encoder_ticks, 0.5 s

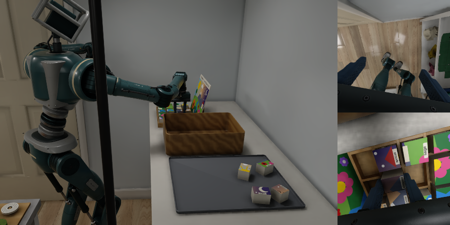R joints 68 36 -62 67 -112 96 162, 574 -283 62, 0 -1 -100, -70 72 -1, 41. L joints 101 65 -91 121 -81 95 -99, 379 263 191, 0 0 -100, 42 -91 0, 110. Torso joints 403. Base. Camera -613 -1199 630, 72 60 -35, 65 -76 1
2821,2455,1337,2812,769,3135,3888,41,3200,2784,1013,3420,1129,3133,924,110,403,0,0,2048

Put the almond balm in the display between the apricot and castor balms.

2809,2452,1334,2806,764,3119,3885,39,3200,2784,1013,3421,1129,3133,924,110,403,0,0,2048
